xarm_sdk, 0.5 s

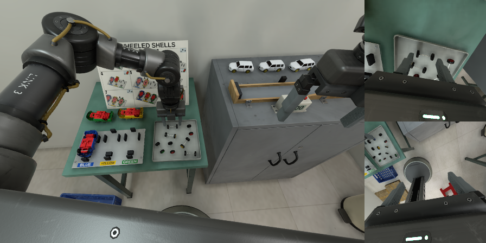R 332 -222 383, 0 0 -100, 0 -100 0, 110. L 518 102 46, 0 0 -100, 18 -98 0, 58. Camera 122 9 621, 58 7 -81, 12 -99 0
right.set_servo_cartesian([332.0, -221.8, 383.2, -180.0, 0.0, 0.0])
right.set_gripper_position(850)
left.set_servo_cartesian([518.1, 102.0, 46.4, -179.7, 0.0, 10.2])
left.set_gripper_position(446)

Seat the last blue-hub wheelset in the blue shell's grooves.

right.set_servo_cartesian([332.0, -221.5, 383.3, -180.0, 0.0, 0.0])
left.set_servo_cartesian([518.3, 102.2, 30.2, -180.3, 0.0, 10.2])
